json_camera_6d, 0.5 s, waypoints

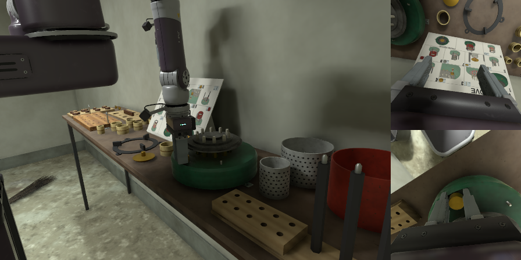R -42 77 708, 5 96 28, -33 -24 91, 31. L -105 -264 971, 6 96 28, -60 -18 78, 94. Base. Camera 352, -6 -96 -28
{"right": {"position": [-0.042, 0.077, 0.708], "rotation": [-0.943, 0.140, -0.301, -0.327, -0.245, 0.913], "gripper": 0.031}, "left": {"position": [-0.105, -0.264, 0.971], "rotation": [-0.796, 0.216, -0.566, -0.602, -0.183, 0.777], "gripper": 0.094}, "base": [0.000, 0.000, 0.000]}

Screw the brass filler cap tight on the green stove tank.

{"right": {"position": [-0.042, 0.076, 0.711], "rotation": [-0.998, 0.059, 0.001, -0.015, -0.273, 0.962], "gripper": 0.043}, "left": {"position": [-0.105, -0.264, 0.971], "rotation": [-0.796, 0.216, -0.566, -0.602, -0.183, 0.777], "gripper": 0.094}, "base": [0.000, 0.000, 0.000]}
